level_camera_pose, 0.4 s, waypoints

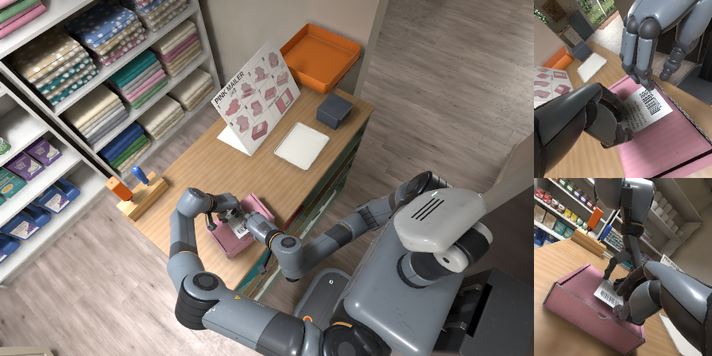R -114 992 336, -27 92 28, -59 -39 71, 17, tips 17 30 123, 25 63 125, 6 63 124, -14 63 121. L -193 1021 393, -6 99 -14, -76 -13 -64, 23, tips 17 -27 124, 25 -68 125, 6 -65 124, -14 -66 121. Base. Camera 1970, -5 88 47, 100 6 0
R472748334473592528441461571017t500500500i500500500m500500500r500500500 L452755348494599486424487436023t500500500i500500500m500500500r500500500 B500500500

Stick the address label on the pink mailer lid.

R484743346471591531442458569017i500501500m500499500 L451758348494599484424485436032i500499500m500484504
